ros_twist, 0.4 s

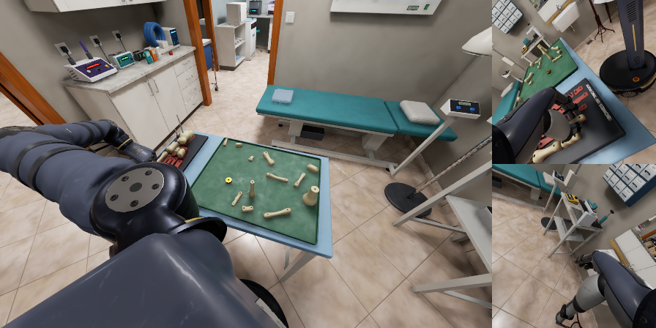R 383 -492 285, 0 0 -100, 99 -17 0, 96, tips 15 -12 123, 21 106 124, 4 106 125, -13 107 122, -28 104 102. L 67 673 39, 2 -3 -100, -53 84 -3, 8, tips 15 -35 124, 24 -58 125, 7 -59 125, -10 -40 61, -20 -38 56. Base. Head 51 48. Camera 100 62 590, 43 52 -74, 77 -63 0

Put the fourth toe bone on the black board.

right_twist: {linear: {x: 0.000, y: 0.000, z: 0.000}, angular: {x: 0.00, y: 0.00, z: 0.00}}
right_gripper: {position: 0.096}
right_thumb: {thumb_x: 0.000, thumb_y: 0.000, thumb_z: 0.000}
right_index: {index_x: 0.000, index_y: 0.000, index_z: 0.000}
right_middle: {middle_x: 0.000, middle_y: 0.000, middle_z: 0.000}
right_ring: {ring_x: 0.000, ring_y: 0.000, ring_z: 0.000}
right_little: {little_x: 0.000, little_y: 0.000, little_z: 0.000}
left_twist: {linear: {x: 0.000, y: 0.000, z: -0.008}, angular: {x: 0.00, y: 0.00, z: 0.00}}
left_gripper: {position: 0.008}
left_thumb: {thumb_x: -0.002, thumb_y: 0.019, thumb_z: 0.005}
left_index: {index_x: 0.002, index_y: -0.011, index_z: 0.003}
left_middle: {middle_x: 0.001, middle_y: -0.008, middle_z: 0.004}
left_ring: {ring_x: 0.000, ring_y: 0.000, ring_z: 0.000}
left_little: {little_x: 0.000, little_y: 0.000, little_z: 0.000}
cmd_vel: {linear: {x: 0.000, y: 0.000}, angular: {z: 0.000}}
head: {pan: 0.00, tilt: 0.00}
